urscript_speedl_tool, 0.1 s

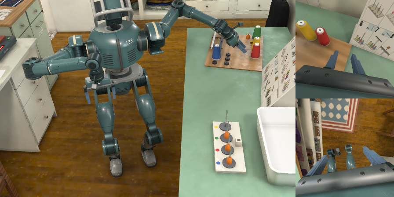R -287 958 1193, 0 100 0, -97 0 -23, 110. L 504 1032 1687, 69 72 -8, -12 0 -99, 41. Base. Camera 1168, -4 63 77, 100 7 0

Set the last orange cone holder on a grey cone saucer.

speedl(in_tool([0.000, 0.000, 0.000, 0.00, 0.00, 0.00]), a=5) # right
rq_move(0) # right
speedl(in_tool([0.010, -0.083, 0.021, -0.02, 0.04, -0.02]), a=5) # left
rq_move(160) # left
set_base([0.000, 0.000, 0.00])
